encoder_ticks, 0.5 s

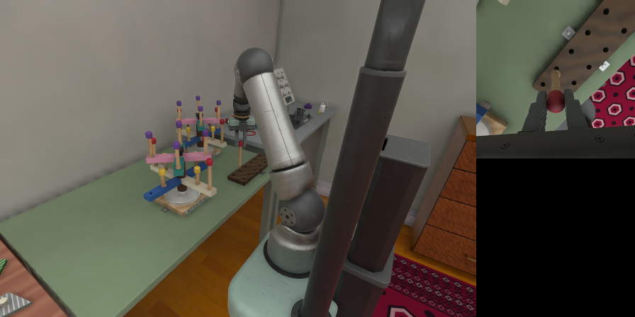R joints 16 31 -34 94 19 61 -10, 446 -347 158, 0 0 -100, -71 -70 0, 21. Torso joints 464. Base. Camera -98 526 618, 48 -75 -46, -83 -55 4
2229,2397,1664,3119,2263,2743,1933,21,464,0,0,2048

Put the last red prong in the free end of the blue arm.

2118,2296,1623,3090,2204,2862,2039,0,464,0,0,2048
